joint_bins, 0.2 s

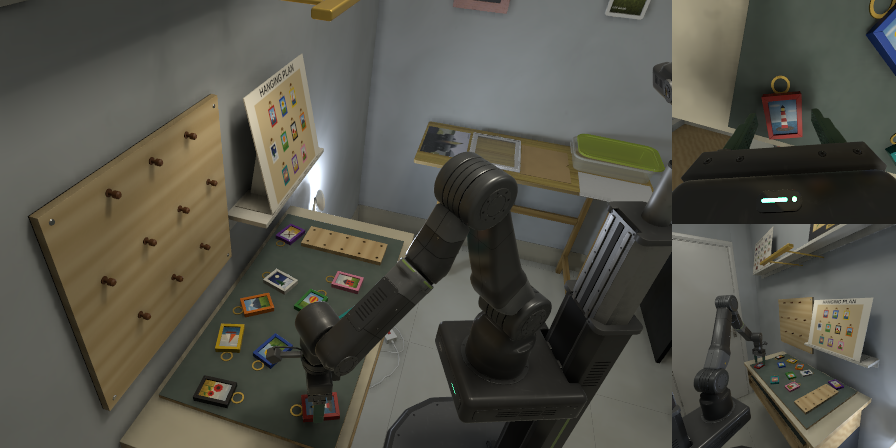R joints -24 39 92 0 49 22, 514 135 47, 0 0 -100, 5 -100 0, 77. Torso joints 419. Base. Camera 574 741 953, -10 -80 -59, -100 8 6

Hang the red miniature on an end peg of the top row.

128 131 127 128 127 127 180 128 128 128 128
